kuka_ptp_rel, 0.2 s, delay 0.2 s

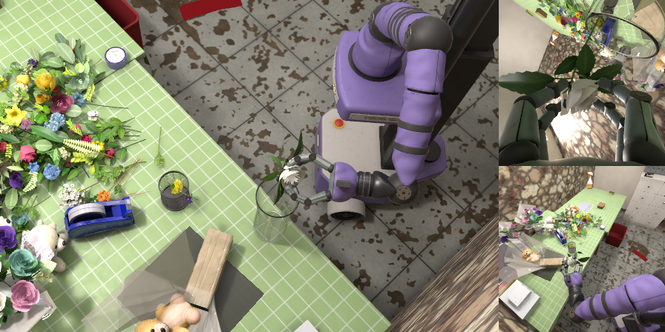R joints -90 39 -3 93 -82 86 13, 329 511 315, 99 -9 -13, 1 87 -48, 43, tips 19 -28 146, 18 32 146, -18 25 145, -18 -31 146. Torso joints 429. Camera 466 1079 1541, -3 -43 -90, -100 -5 6

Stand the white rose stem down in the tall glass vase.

PTP_REL {A1 1.13, A2 -1.27, A3 0.67, A4 2.60, A5 -1.16, A6 -4.06, A7 0.28}
GRIP(28.8)
